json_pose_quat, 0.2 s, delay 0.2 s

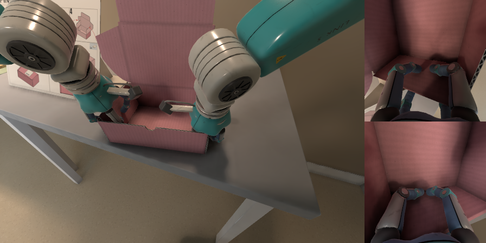R 420 -46 818, 37 -3 -93, 60 -75 27, 12, tips 0 -13 122, 12 0 122, 0 13 122, -12 0 121. L 441 185 848, 38 -3 -92, -72 -64 -28, 24, tips 0 20 120, 19 0 120, 0 -17 119, -18 0 119. Base. Head 2 44. Camera 158 3 1097, 72 3 -69, 4 -100 0
{"right": {"position": [0.420, -0.046, 0.818], "rotation": [0.082, 0.920, 0.342, 0.172], "gripper": 0.012, "thumb": [0.000, -0.013, 0.122], "index": [0.012, 0.000, 0.122], "middle": [0.000, 0.013, 0.122], "ring": [-0.012, 0.000, 0.121]}, "left": {"position": [0.441, 0.185, 0.848], "rotation": [0.071, -0.886, 0.421, -0.181], "gripper": 0.024, "thumb": [0.000, 0.020, 0.120], "index": [0.019, 0.000, 0.120], "middle": [0.000, -0.017, 0.119], "ring": [-0.018, 0.000, 0.119]}, "base": [0.000, 0.000, 0.000], "head": [0.043, 0.760]}

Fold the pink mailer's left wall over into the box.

{"right": {"position": [0.419, -0.046, 0.814], "rotation": [0.084, 0.920, 0.342, 0.173], "gripper": 0.000, "thumb": [0.000, -0.001, 0.115], "index": [-0.006, 0.000, 0.112], "middle": [0.000, -0.006, 0.112], "ring": [0.002, 0.000, 0.112]}, "left": {"position": [0.441, 0.188, 0.846], "rotation": [0.072, -0.887, 0.421, -0.177], "gripper": 0.008, "thumb": [0.000, 0.009, 0.115], "index": [-0.008, 0.000, 0.101], "middle": [0.004, 0.001, 0.109], "ring": [-0.002, 0.000, 0.111]}}
